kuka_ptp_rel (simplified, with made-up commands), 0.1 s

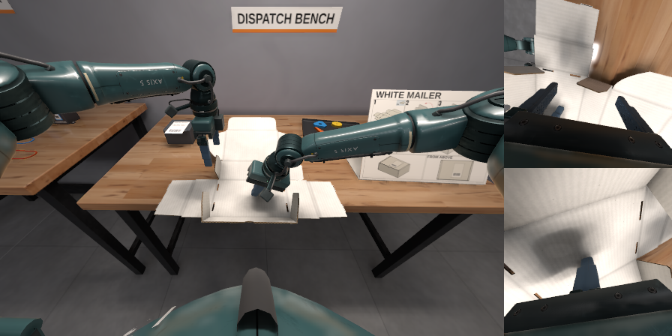R joints 103 24 -116 102 -90 44 -99, 475 -2 796, 22 36 -91, 0 93 37, 0. L joints 109 24 -108 74 -70 86 -45, 544 134 905, -1 -1 -100, 100 -1 -1, 108. Torso joints 262. Base. Head 1 40. Camera 111 1 1200, 77 2 -64, 2 -100 0

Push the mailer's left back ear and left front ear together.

L: PTP_REL {A1 -1.89, A2 -1.57, A3 -0.15, A4 -3.35, A5 0.92, A6 1.43, A7 -1.71}
